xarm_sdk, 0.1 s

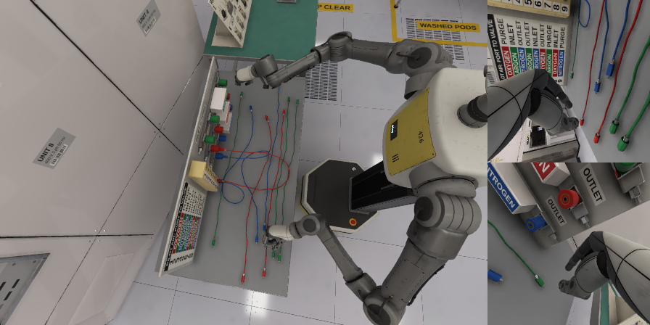R 747 -381 878, 15 -32 -93, 97 22 8, 11, tips 15 32 134, 16 70 136, 7 47 81, -11 43 71. L 495 418 855, 18 71 -68, -98 22 -3, 11, tips 15 -32 135, 17 -70 136, 7 -47 80, -11 -43 71. Base. Camera 546 369 1877, 12 -29 -95, -98 -16 -7
right.set_servo_cartesian([747.2, -380.9, 878.5, 175.3, 20.3, 100.9])
right.set_gripper_position(88)
right.move_thumb(15.5, 31.6, 133.9)
right.move_index(16.2, 70.2, 135.6)
right.move_middle(7.1, 46.9, 80.5)
right.move_ring(-10.6, 43.3, 71.1)
left.set_servo_cartesian([494.5, 417.8, 854.9, -177.6, 47.2, -100.8])
left.set_gripper_position(89)
left.move_thumb(15.4, -31.5, 134.6)
left.move_index(16.6, -70.1, 135.8)
left.move_middle(6.8, -47.1, 80.1)
left.move_ring(-11.0, -43.1, 70.9)
base.move(0.0, 0.0, 0.0)

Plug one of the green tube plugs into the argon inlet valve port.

right.set_servo_cartesian([763.8, -413.0, 856.1, 177.9, 17.4, 94.3])
right.set_gripper_position(87)
right.move_thumb(15.4, 31.6, 133.8)
right.move_index(16.2, 70.3, 135.7)
right.move_middle(6.9, 46.2, 80.1)
right.move_ring(-10.6, 43.5, 70.7)
left.set_servo_cartesian([474.2, 438.7, 843.9, -179.4, 46.4, -94.1])
left.set_gripper_position(90)
left.move_thumb(15.2, -31.3, 134.6)
left.move_index(16.4, -69.8, 135.8)
left.move_middle(6.8, -47.2, 80.7)
left.move_ring(-11.0, -43.1, 71.0)
